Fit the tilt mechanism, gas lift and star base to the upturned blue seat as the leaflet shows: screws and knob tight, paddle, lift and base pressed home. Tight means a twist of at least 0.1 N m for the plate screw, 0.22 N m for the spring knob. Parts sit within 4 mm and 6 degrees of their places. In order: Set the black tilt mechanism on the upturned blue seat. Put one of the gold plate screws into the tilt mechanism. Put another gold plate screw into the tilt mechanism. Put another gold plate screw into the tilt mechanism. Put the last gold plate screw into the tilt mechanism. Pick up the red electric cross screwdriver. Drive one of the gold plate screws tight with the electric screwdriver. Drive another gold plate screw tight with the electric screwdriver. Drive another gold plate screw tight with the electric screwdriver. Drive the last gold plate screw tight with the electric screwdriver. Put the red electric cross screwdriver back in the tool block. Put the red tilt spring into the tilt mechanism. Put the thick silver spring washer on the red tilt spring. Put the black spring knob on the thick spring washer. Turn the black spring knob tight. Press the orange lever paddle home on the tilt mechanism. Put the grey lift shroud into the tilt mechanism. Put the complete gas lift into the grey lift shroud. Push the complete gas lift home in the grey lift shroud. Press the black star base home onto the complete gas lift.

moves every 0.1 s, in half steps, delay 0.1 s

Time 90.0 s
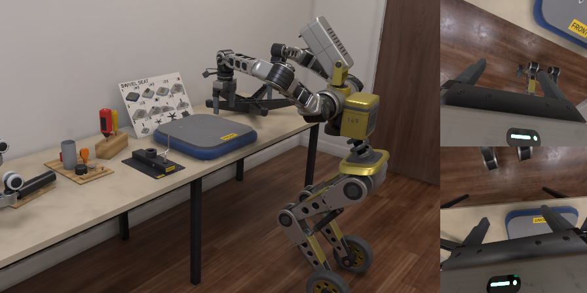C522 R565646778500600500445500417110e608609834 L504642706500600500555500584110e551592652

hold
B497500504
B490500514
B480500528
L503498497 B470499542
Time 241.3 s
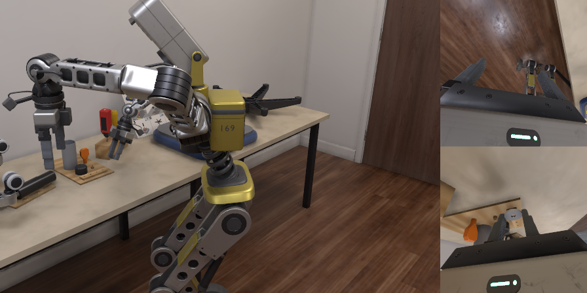C522 R389698708467588466572500431034e465608738 L399611505500600500490500599110e470563493

R583476548500516500500e605486495
R581476557498516499500e602490486
R581476560498514499500e598490479
R581478562500514500500e593488472
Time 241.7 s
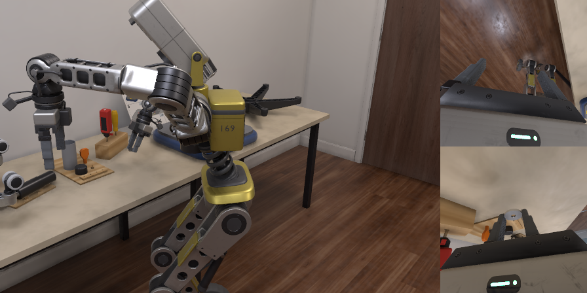C522 R407693721464588470564500423034e487605735 L399610505500600500490500599110e470562493

R579478561500516500500e583490469
R579476561500516500500e575490465
R579476561500514500500e570492462
R581476562500514500500e568496458
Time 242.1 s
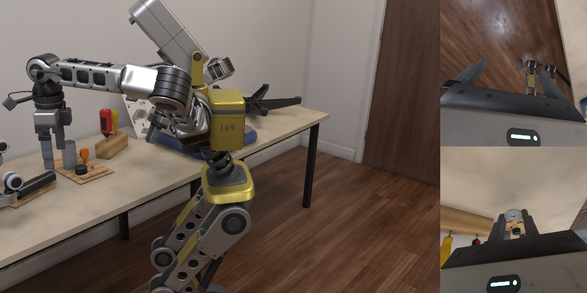C522 R425688734460588474554500416034e505602728 L399611505500600500490500599110e470563493

R579474561500516500500e559496459
R579476561501516498500e548496463
R579478561501514498500e539496467
R579478561500514500500e522474477
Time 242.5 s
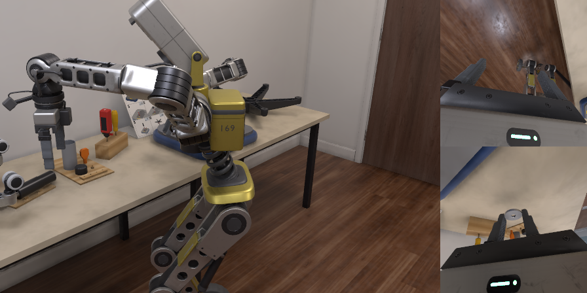C522 R442682748458588480544500410034e517602719 L399611505500600500490500599110e470562493

R582476561500516500500e510458485
R581476562500516500500e504458490
R579476561500516500500e500468494
R581476562500516500500e500482497
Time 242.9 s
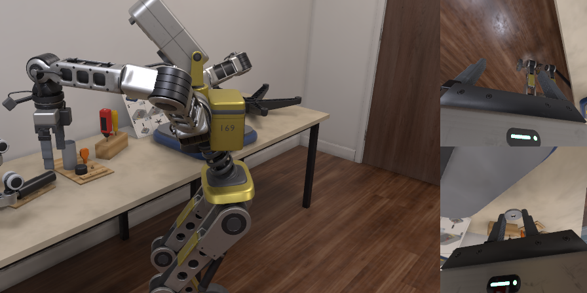C522 R460677762455588485533500406034e518594717 L399611505500600500490500599110e470562493

R581476562500516500500
R579476561500516500500
R579478561501514498500
R579476561501514498500
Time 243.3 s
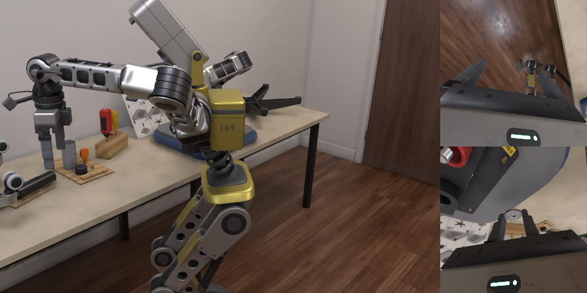C522 R478671776454588490522500402034e518594717 L399611505500600500490500599110e470562493

R579478561500516500500
R575484557500516500500
R566492549501512498500
R539508531501508498500
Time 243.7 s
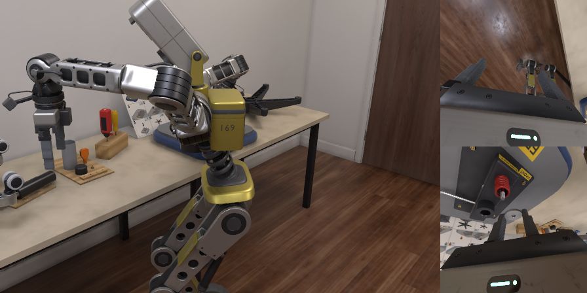C522 R494668788453588495511500401034e514600722 L399611505500600500490500599110e470562493

R515524513
R503520503
hold
hold
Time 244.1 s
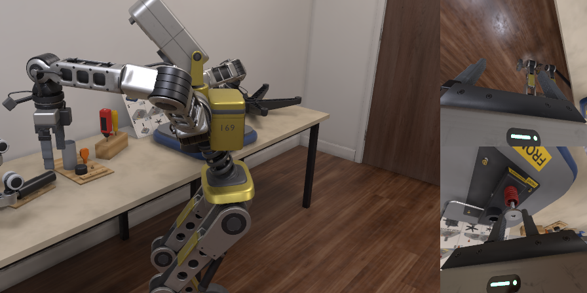C522 R496671790453588496510501400034e512603723 L399611505500600500490500599110e470562493

hold
R503506500
R503512500
R503516500
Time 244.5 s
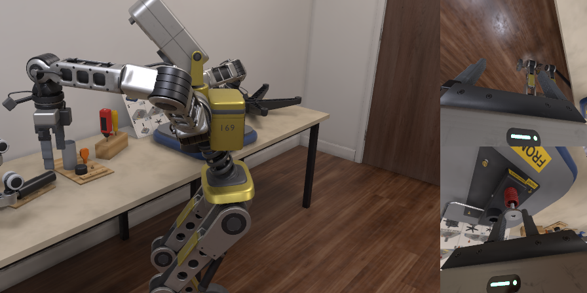C522 R496672790453588496510501400034e512604723 L399611505500600500490500599110e470562493

R503516500
R503518500
R503518500
R503518500
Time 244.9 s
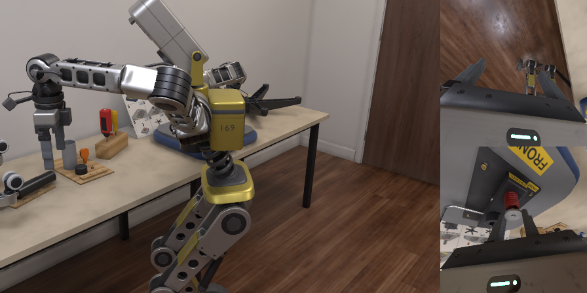C522 R496676790453588496510501400034e512607724 L399611505500600500490500599110e470562493

R503514500
R503510500
R503506500
hold
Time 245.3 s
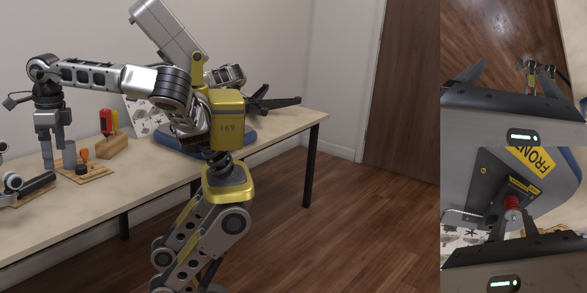C522 R496678790453588496510501400034e511609724 L399611505500600500490500599110e470562493

R503502500
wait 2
R503502500498500499518
hold
R502500501500500500500
hold
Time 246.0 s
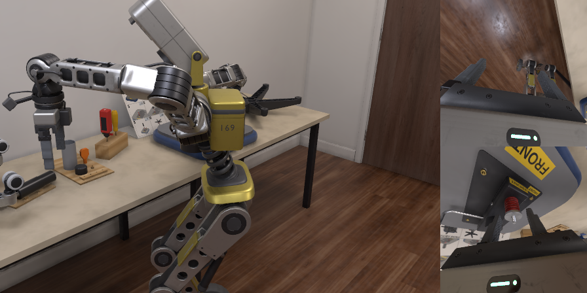C522 R497679790453588496510500400052e511609724 L399611505500600500490500599110e470562493

R500494500
R498486499
R498472499500498500500
R494462498500496500500
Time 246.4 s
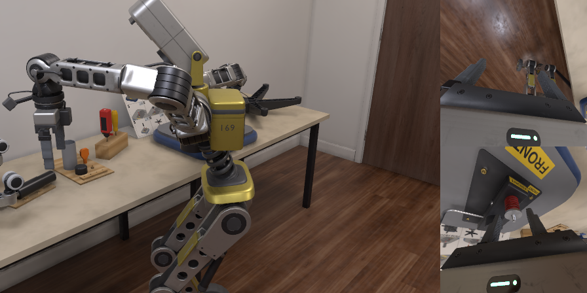C522 R496676790453588496510500400052e512607724 L399611505500600500490500599110e470562493

R487466491500488500500
R476482482501476498500
R468498475501468498500
R465506473501464498500
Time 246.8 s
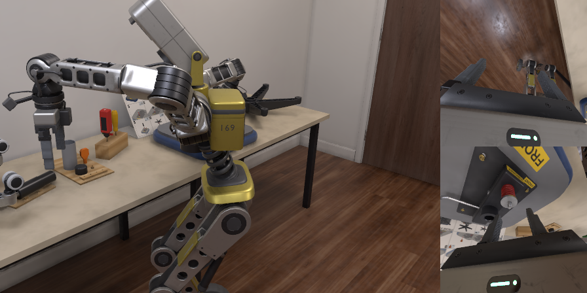C522 R493671787455589490523501403052e512602723 L399611505500600500490500599110e470562493

R464506471501462498500
R463506473501462498500
R463508473501462498500e495500503
R464508471501464498500
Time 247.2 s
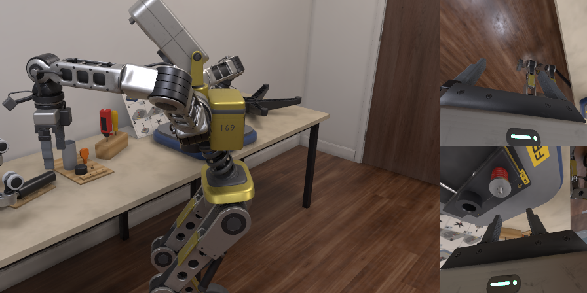C522 R485672781460589479549501413052e511600724 L399611505500600500490500599110e470562493

R464506471498464499500
R465506473500462497500
R464508474501462498500
R464508474501464498500
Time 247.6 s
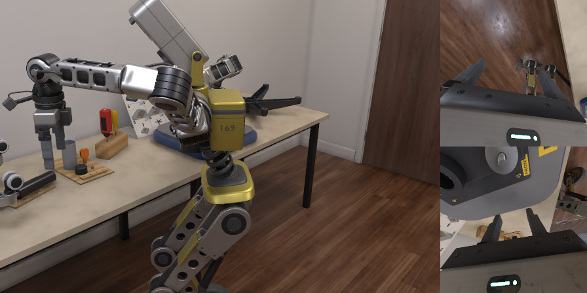C522 R477674774470590469572501431052e508599726 L399611505500600500490500599110e470562493

R465508473501464498500
R467506474501464498500
R466506475501462498500
R466508475502462501500
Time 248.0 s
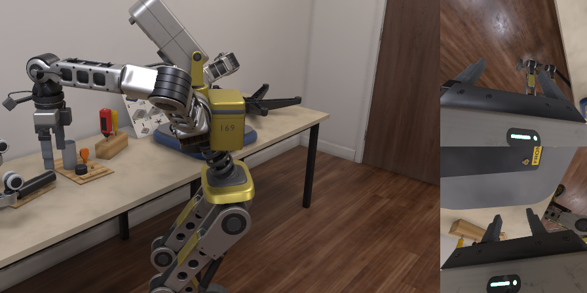C522 R469675768480591463589500454052e504597728 L399611505500600500490500599110e470562493

R466508475502464501500
R466506475501464498500
R466506475501462498500e486504507
R466508475503462500500e485504508
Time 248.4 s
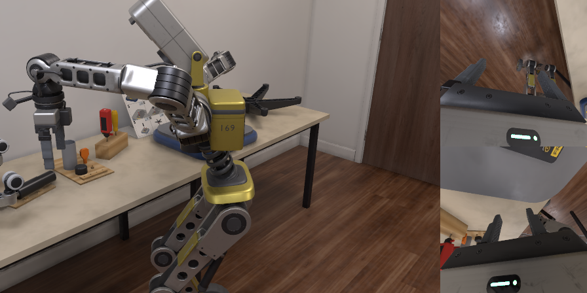C522 R462677763492591460598500481052e501597730 L399611505500600500490500599110e470562493

R466508475502464501500
R466506475502464501500
R466506475503464500500
R464508477503464500500
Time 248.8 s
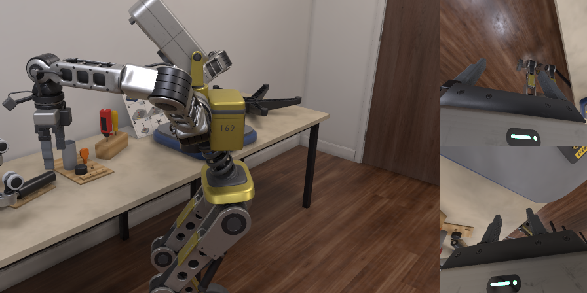C522 R454679757503592461600501509052e496596732 L399611505500600500490500599110e470562493

R466508478503462500500
R466508478502462501500
R464506477502464501500
R466506478502464501500e475512510
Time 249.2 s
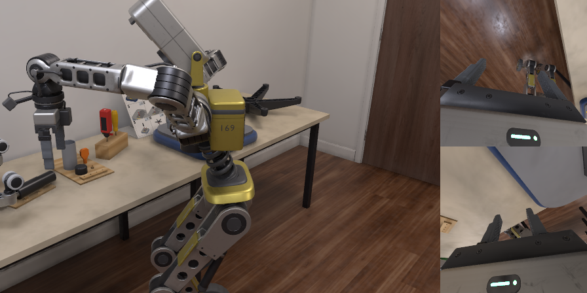C522 R447680752513593465593501537052e490596734 L399611505500600500490500599110e470562493

R465508480502464501500
R463508479502464501500
R464506477502462501500
R464506477502462501500
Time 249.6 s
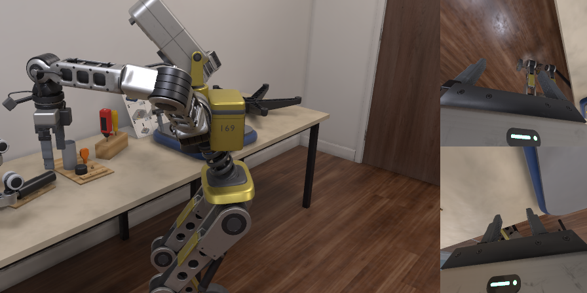C522 R439682747522593471579501562052e484598736 L399611505500600500490500599110e470563493

R466508478502464501500
R465508480502464501500
R463508479502462501518
R462506480502462501500
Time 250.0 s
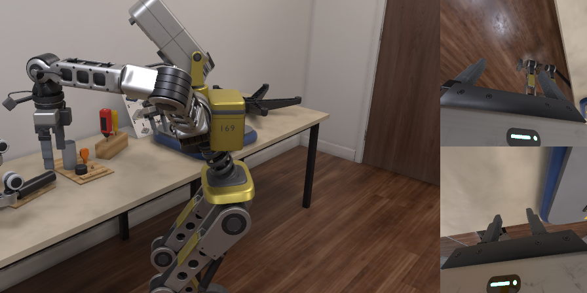C522 R431684742528594479558501582052e477600737 L399611505500600500490500599110e470563493

R463506479500464503500
R463508479500464503500
R463508479502464501500
R462506480502462501500
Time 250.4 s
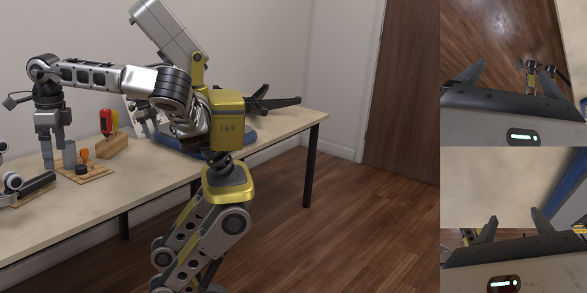C522 R423685738531594488533501595070e469603738 L399611505500600500490500599110e470563493

R462506480500462503500
R462508480500464503500
R463508479500464503500
R463508479500464503500
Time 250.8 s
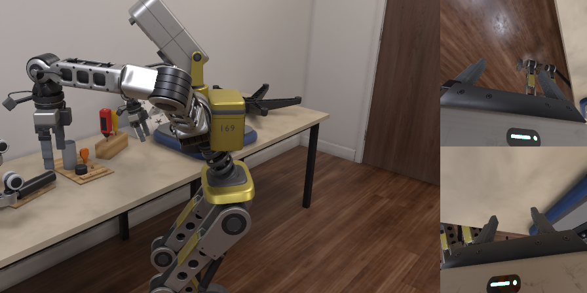C522 R414687733532595498504501600070e462606738 L399611505500600500490500599110e470563493

R462506480500464503500
R460506479499462502500
R460508479499462502500
R460508479500464503500
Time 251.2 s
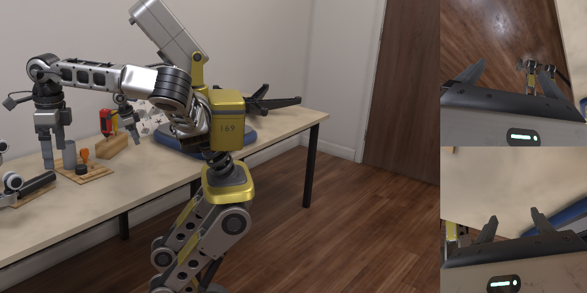C522 R406688728530595506476501597070e454609737 L399611505500600500490500599110e470563493

R460506479500464503500
R460506479499462502500
R460508479499464502500
R459508477500464503500e464506490
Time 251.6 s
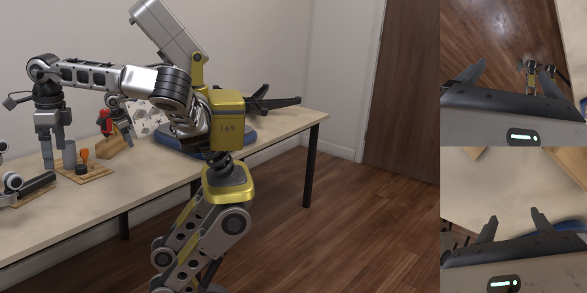C522 R397690723526596514449501586070e447612735 L399611505500600500490500599110e470563493

R459506477500462503500
R460506479499462502500
R460508479499464502500
R459508477499464502500
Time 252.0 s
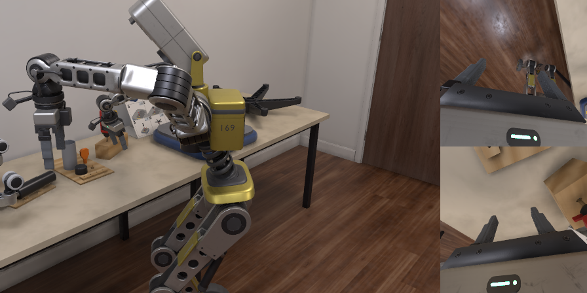C522 R388691718520596520427501568070e439613732 L399611505500600500490500599110e470562493

R460508476497464503500
R459506477497462503500
R459506477499462502500
R459508477499464502500
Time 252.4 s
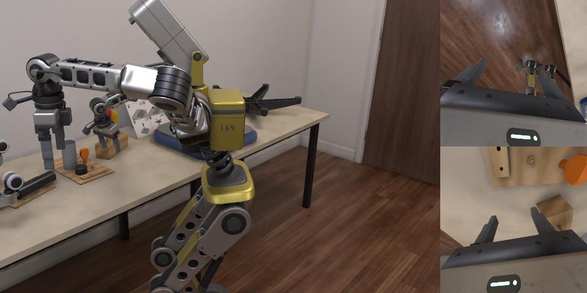C522 R379693713512597523411500545070e433616729 L399611505500600500490500599110e470562493

R460508476497464500500
R460506476497462500500
R460506476497462500500
R460508476499464502500
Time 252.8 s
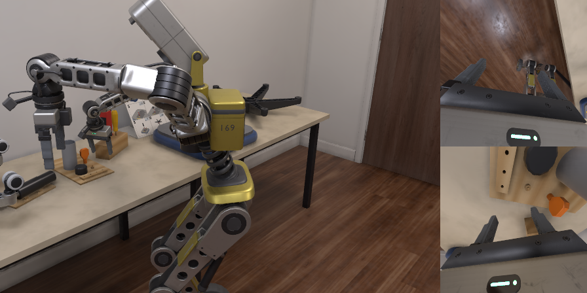C522 R370695708505597524402501518070e427618725 L399611505500600500490500599110e470562493

R460508476499464502500e473502482
R459506475497464500500e472500481
R459506475497464500500
R460506476497462500500
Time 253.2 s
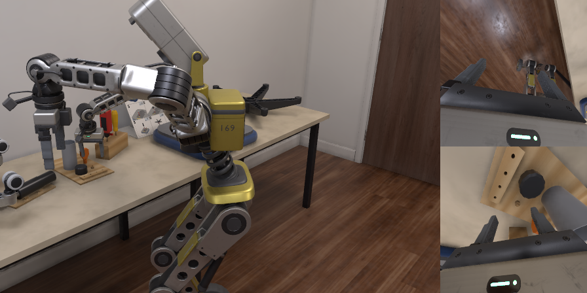C522 R361696702499597522401501490070e422618721 L399611505500600500490500599110e470563493

R462506477499462502500
R462506477499466502500
R469506481499472502500
R478504486498480499500
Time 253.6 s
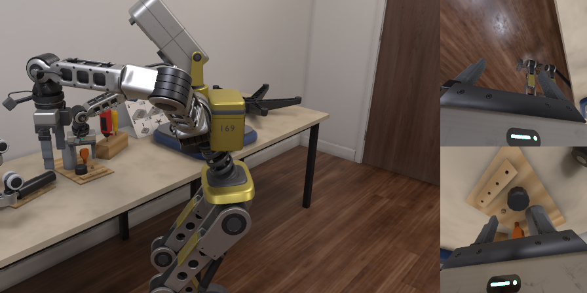C522 R353697697492598520407500464070e417620717 L399611505500600500490500599110e470563493

R488502492500488500500
hold
hold
hold
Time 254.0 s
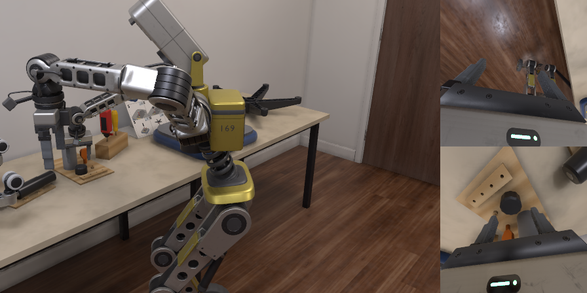C522 R351698695491598519410500456070e416620716 L399611505500600500490500599110e470563493

hold
R504518501
R506536502
R505548504500498500500
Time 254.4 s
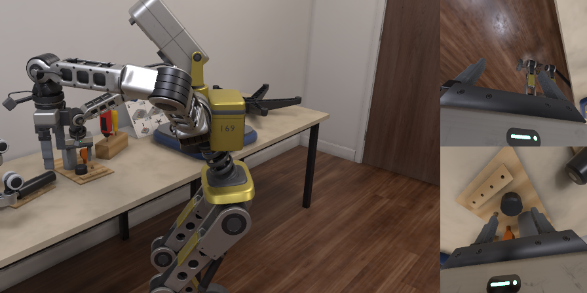C522 R351702696491598519410500457070e416622715 L399611505500600500490500599110e470563493

R502550501
R502540501
R500526500
R500512500
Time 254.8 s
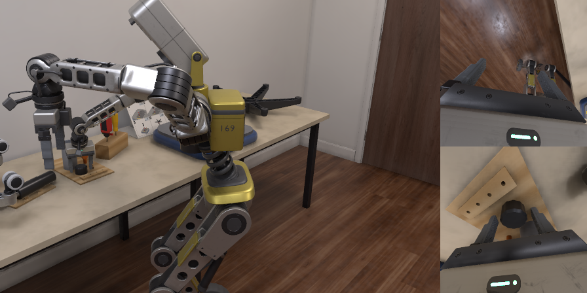C522 R352710696490598519410500456070e416625713 L399611505500600500490500599110e470563493

hold
hold
R500500500500500500460
R500500500500500500460
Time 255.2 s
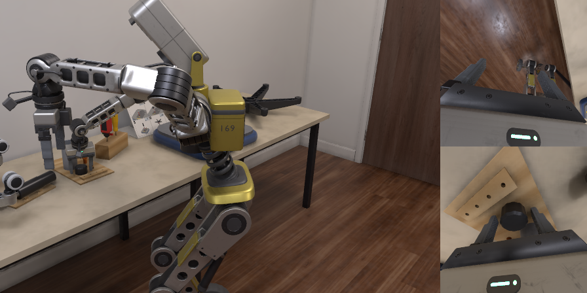C522 R352711696490598519410500456055e416626713 L399611505500600500490500599110e470563493

R500500500500500500460
R500500500500500500490
R500500500500500500490
R500500500500500500490
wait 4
R500486500
R500468500500502500500
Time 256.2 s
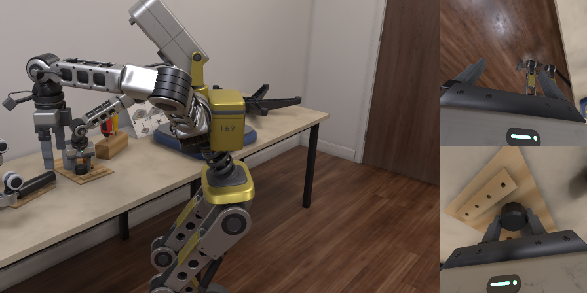C522 R352710696490598519410500456051e416625714 L399611505500600500490500599110e470563493

R506448505500508500500
R518438510498514499500
R546448529498520499500
R576468547500524500500
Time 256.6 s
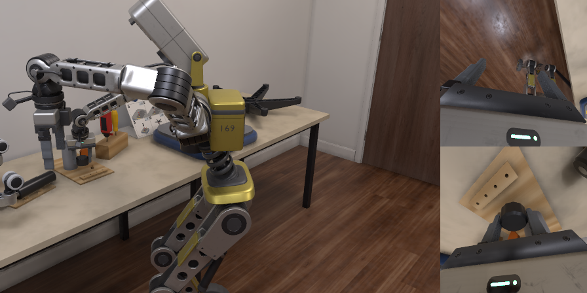C522 R357698699493598519406500465051e421620720 L399611505500600500490500599110e470563493

R589480556500526500500
R591480557501526498500
R589480556501526498500
R588480555500526500500
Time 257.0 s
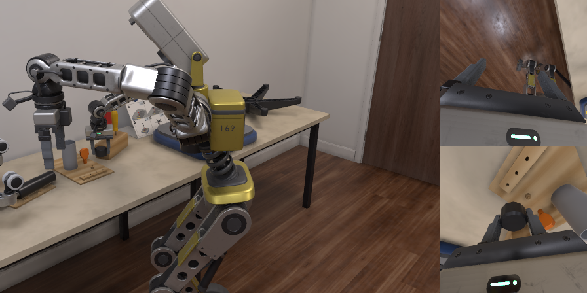C522 R376694712496598521401500484051e438614731 L399611505500600500490500599110e470563493

R589480556498526499500
R589480556498528499500
R588480555500528500500
R588478555501526498500
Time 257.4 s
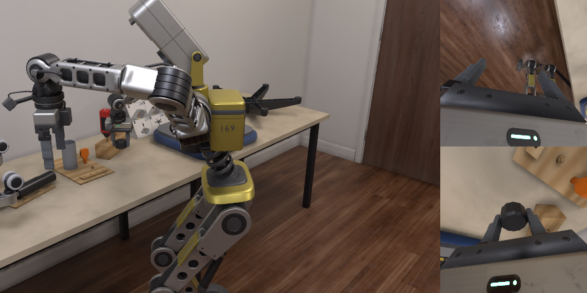C522 R396689724500598521400499505051e457608737 L399611505500600500490500599110e470563493

R589478556501526498500
R588480558500526500500e586474498
R589480556500526500500e587476491
R588480555500526500500e584476486
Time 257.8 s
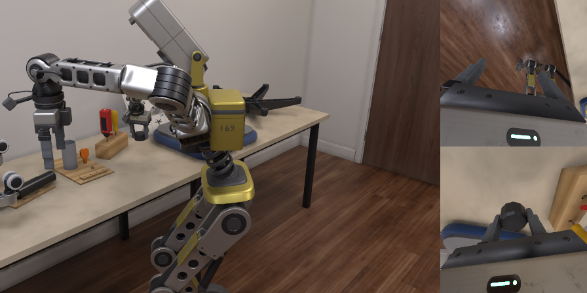C522 R415685737505598521403499525051e477601737 L399611505500600500490500599110e470562493

R589480556500526497500e580478482
R588478555498526499500
R589480556500526500500
R589478556500526500500
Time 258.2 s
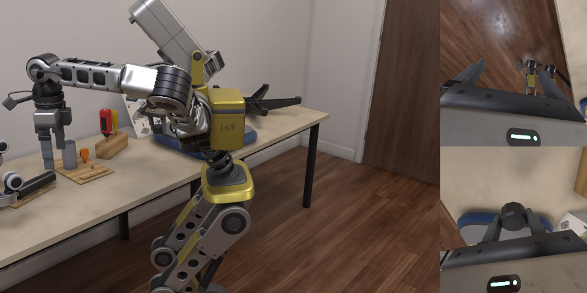C522 R434680750509598519410500543051e494595732 L399611505500600500490500599110e470562493

R589478556501526498500e560480467
R588478555501526498500e554488468
R588478555501526498500e547490470
R588480555500526500500e541490472
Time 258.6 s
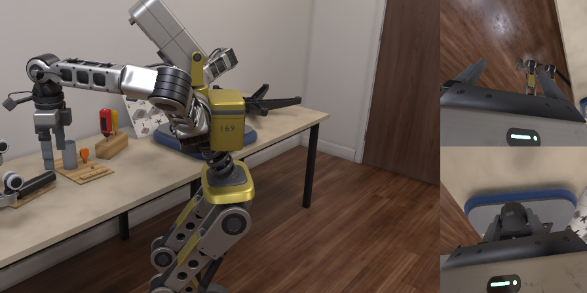C522 R454675762513598517420500561051e507592725 L399611505500600500490500599110e470562493

R588480555500526500500e532490475
R588478555501526498500e526496480
R589478556501526498500e524502481
R588480555500528500500
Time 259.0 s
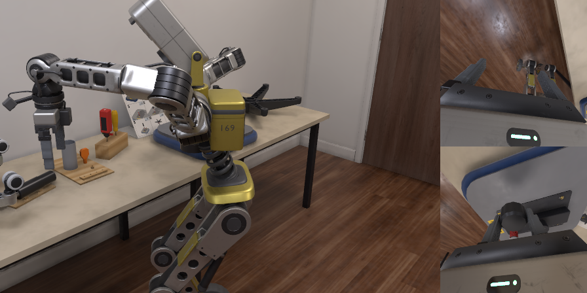C522 R473671775516598514434500575051e513591720 L399611505500600500490500599110e470562493

R588480555500528500500
R588480555501526498500
R581484550501524498500
R570492545501520498500
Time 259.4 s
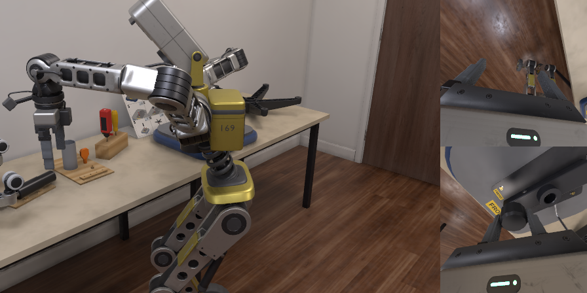C522 R492667787519598510451500587051e514592720 L399611505500600500490500599110e470562493

R542510528500512500500
R518524510e500520503
R502518501
R500506500501500498500
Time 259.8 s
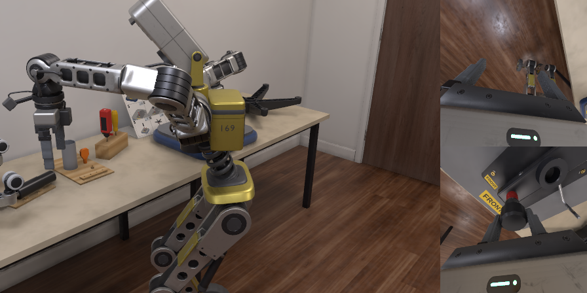C522 R498670790519598509456500590051e513595721 L399611505500600500490500599110e470563493

hold
hold
R499508502
R499518502
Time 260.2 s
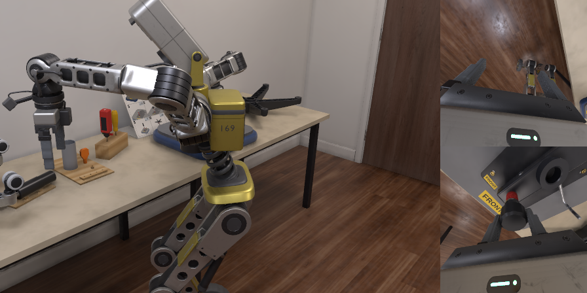C522 R498671790520598510456500590051e513595721 L399611505500600500490500599110e470563493

R500520500
R501516498
R500514500
R500514503
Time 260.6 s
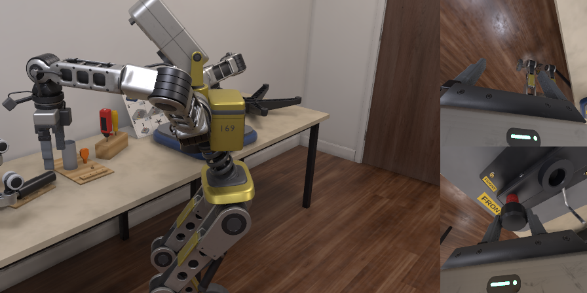C522 R498675790520598509456500590051e513597722 L399611505500600500490500599110e470563493

R500508503
hold
hold
R500506503500500500513
hold
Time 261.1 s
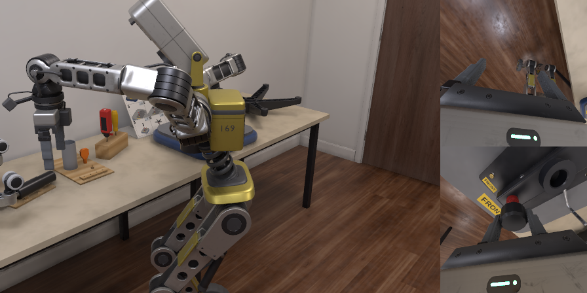C522 R498675790519598509456500590053e513597722 L399611504500600500490500599110e470563493

hold
hold
hold
R500498500498500506500
